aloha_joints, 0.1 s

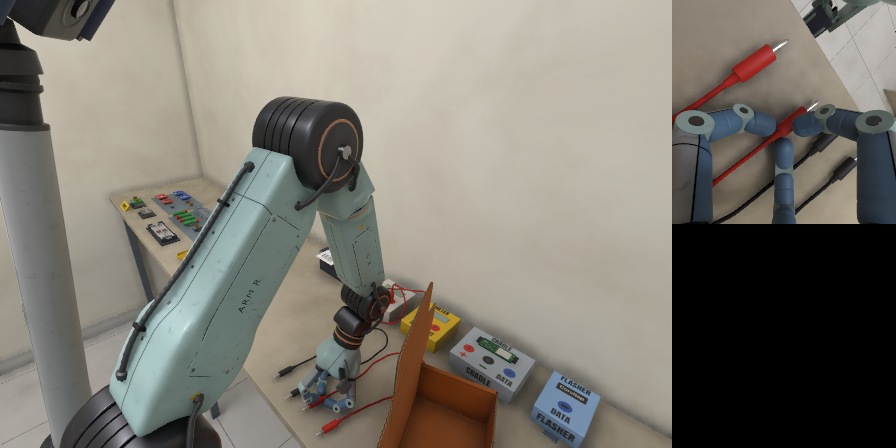R joints -7 27 125 10 43 -110, 258 70 4, -41 8 -91, -28 94 21, 17, tips 0 -17 131, 15 8 129, -14 8 130. Torso joints 243. Base. Camera -26 -288 629, 61 67 -43, 74 -67 1
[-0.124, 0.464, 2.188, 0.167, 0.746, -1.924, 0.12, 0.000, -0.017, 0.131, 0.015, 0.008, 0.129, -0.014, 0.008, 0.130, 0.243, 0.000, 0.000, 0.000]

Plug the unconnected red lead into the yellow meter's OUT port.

[-0.124, 0.470, 2.188, 0.167, 0.738, -1.925, 0.08, 0.000, -0.015, 0.130, 0.012, 0.007, 0.129, -0.012, 0.007, 0.129, 0.243, 0.000, 0.000, 0.000]
